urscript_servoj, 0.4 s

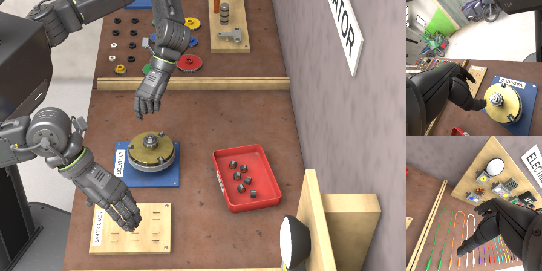R joints 141 54 -120 90 99 -71 32, 561 -307 342, 0 0 -100, 100 0 0, 81, tips 13 -10 103, 18 89 104, 3 90 105, -11 90 102, -24 88 86. L joints 114 50 -104 111 133 -63 -49, 422 103 201, 0 0 -100, 18 98 0, 29, tips 13 -10 104, 13 -68 105, 5 -37 62, -8 -34 55, -18 -33 50. Torso joints 633. Base. Camera 979 -905 1235, -27 66 -70, 92 39 1
servoj([2.4607, 0.9397, -2.0980, 1.5661, 1.7224, -1.2470, 0.5638]) # right
rq_move(0) # right
set_thumb([0.013, -0.010, 0.103]) # right
set_index([0.018, 0.089, 0.104]) # right
set_middle([0.003, 0.090, 0.105]) # right
set_ring([-0.011, 0.090, 0.102]) # right
set_little([-0.024, 0.088, 0.086]) # right
servoj([1.9854, 0.8813, -1.8119, 1.9292, 2.3146, -1.0988, -0.8546]) # left
rq_move(162) # left
set_thumb([0.013, -0.010, 0.104]) # left
set_index([0.013, -0.068, 0.105]) # left
set_middle([0.005, -0.037, 0.062]) # left
set_ring([-0.008, -0.034, 0.055]) # left
set_little([-0.018, -0.033, 0.050]) # left
set_torso([0.633])
set_base([0.000, 0.000, 0.0000])

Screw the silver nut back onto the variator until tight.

halt
